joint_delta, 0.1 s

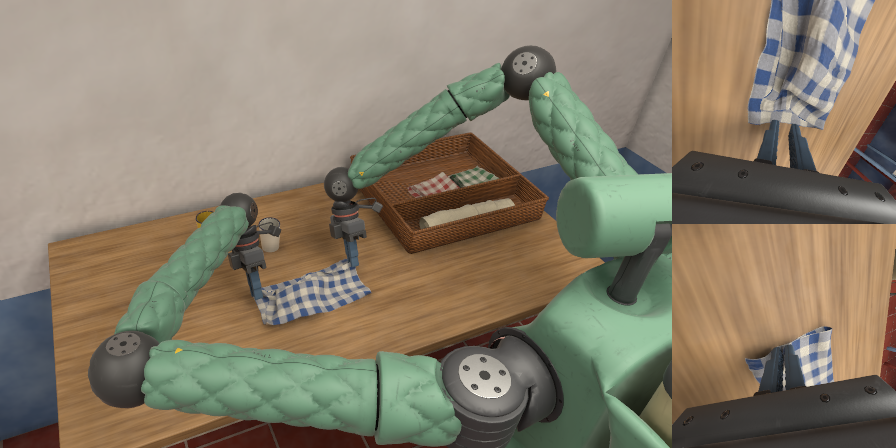R joints 119 6 -134 97 -33 62 147, 662 101 35, -40 2 -91, -91 5 41, 6. L joints 91 59 -97 105 105 -101 134, 675 368 35, -41 2 -91, -91 3 41, 15. Torso joints 538. Base. Camera -225 696 1019, 67 -40 -63, -49 -87 4

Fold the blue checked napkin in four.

R499500501492500508494525 L501496502494500497492516 B500500500
